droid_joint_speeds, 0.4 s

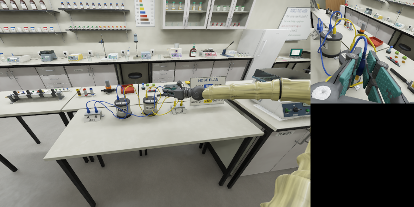R joints 147 67 21 114 107 -5 -2, 810 -366 227, 82 51 -26, 53 -85 -2, 14. Torso joints 570. Base. Head -20 32. Camera 135 -34 600, 79 -29 -53, -35 -94 0

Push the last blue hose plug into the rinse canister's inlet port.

[-0.35, -0.34, 0.00, -0.07, 0.47, -0.92, -0.32, 1.00, -0.001, 0.000, 0.000, 0.000, 0.00, 0.00]
